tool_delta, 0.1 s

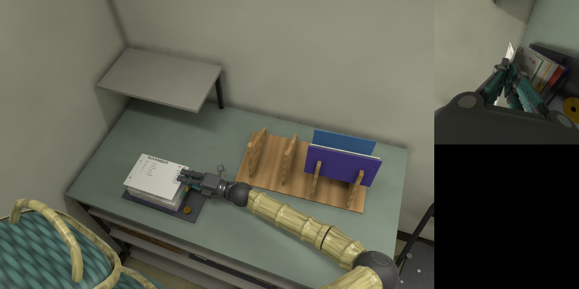R -245 1110 671, -93 1 38, 0 100 0, 3. Base. Camera 1213, -9 80 59, 99 11 0

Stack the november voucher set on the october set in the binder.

R500504498500500500497 B500500500
